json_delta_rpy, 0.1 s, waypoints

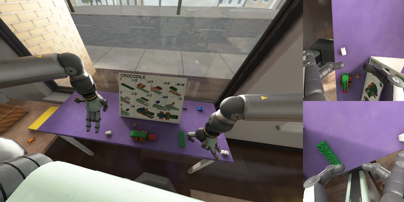R 379 -181 49, 0 4 -100, -33 -94 -3, 38, tips 0 -28 129, 23 102 129, 0 27 130, -23 102 129. L 395 360 132, 0 0 -100, 100 6 0, 43, tips 0 31 129, 23 -100 132, 0 -30 131, -23 -99 132. Base. Camera 132 18 609, 66 15 -73, 21 -98 0

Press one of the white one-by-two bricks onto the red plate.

{"right": {"position": {"x": 2.0, "y": -87.3, "z": -3.3}, "rotation": {"roll": -1.7, "pitch": 0.3, "yaw": 17.0}, "thumb": {"thumb_x": 0.0, "thumb_y": 0.5, "thumb_z": 0.0}, "index": {"index_x": 0.0, "index_y": -0.6, "index_z": 0.6}, "middle": {"middle_x": 0.0, "middle_y": 0.1, "middle_z": -0.1}, "ring": {"ring_x": 0.0, "ring_y": -0.8, "ring_z": 0.4}}, "left": {"position": {"x": 0.0, "y": -0.6, "z": 0.4}, "rotation": {"roll": 0.1, "pitch": 0.0, "yaw": 0.0}, "thumb": {"thumb_x": 0.0, "thumb_y": 0.2, "thumb_z": 0.1}, "index": {"index_x": 0.0, "index_y": -3.5, "index_z": -3.4}, "middle": {"middle_x": 0.0, "middle_y": -0.1, "middle_z": -0.1}, "ring": {"ring_x": 0.0, "ring_y": -3.9, "ring_z": -3.8}}, "base": {"forward": 0.3, "left": 0.3, "turn_left": 0.0}}
